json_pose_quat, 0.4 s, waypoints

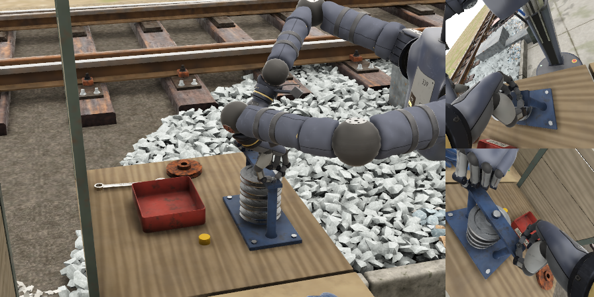R 533 -109 166, 0 0 -100, 81 58 0, 4, tips 17 34 107, 18 61 109, 6 45 63, -10 43 56, -22 42 51. L 497 80 167, 0 0 -100, 81 58 0, 4, tips 18 -34 107, 18 -61 109, 6 -45 63, -10 -43 56, -22 -42 51. Base. Camera 714 1506 929, -6 -90 -42, -100 7 -1
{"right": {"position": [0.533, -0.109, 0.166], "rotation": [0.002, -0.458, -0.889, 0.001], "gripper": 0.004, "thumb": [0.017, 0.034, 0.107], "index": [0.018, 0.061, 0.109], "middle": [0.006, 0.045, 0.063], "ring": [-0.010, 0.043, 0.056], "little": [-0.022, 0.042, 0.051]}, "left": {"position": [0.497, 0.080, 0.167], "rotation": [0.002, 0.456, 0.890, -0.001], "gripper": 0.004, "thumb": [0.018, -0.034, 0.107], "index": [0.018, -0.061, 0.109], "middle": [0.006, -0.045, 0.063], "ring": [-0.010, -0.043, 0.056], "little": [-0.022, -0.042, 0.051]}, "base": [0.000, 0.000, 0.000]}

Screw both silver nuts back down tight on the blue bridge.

{"right": {"position": [0.532, -0.108, 0.166], "rotation": [-0.001, -0.754, -0.657, 0.000], "gripper": 0.000, "thumb": [0.021, 0.062, 0.084], "index": [0.025, 0.031, 0.083], "little": [-0.021, 0.041, 0.052]}, "left": {"position": [0.494, 0.078, 0.167], "rotation": [0.002, 0.755, 0.655, 0.000], "gripper": 0.000, "thumb": [0.022, -0.064, 0.083], "index": [0.026, -0.029, 0.081], "middle": [0.006, -0.044, 0.063], "little": [-0.021, -0.042, 0.051]}}
